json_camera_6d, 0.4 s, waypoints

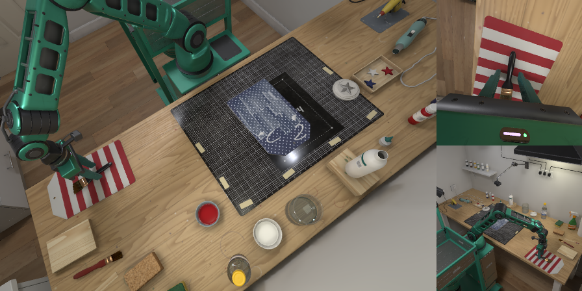R -480 98 816, 9 37 92, 61 72 -35, 50. Camera 775, -9 -37 -92
{"arm": {"position": [-0.480, 0.098, 0.816], "rotation": [0.789, -0.594, 0.158, 0.607, 0.715, -0.347], "gripper": 0.050}}

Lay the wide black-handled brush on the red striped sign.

{"arm": {"position": [-0.500, 0.092, 0.743], "rotation": [0.796, -0.533, 0.286, 0.605, 0.694, -0.391], "gripper": 0.099}}
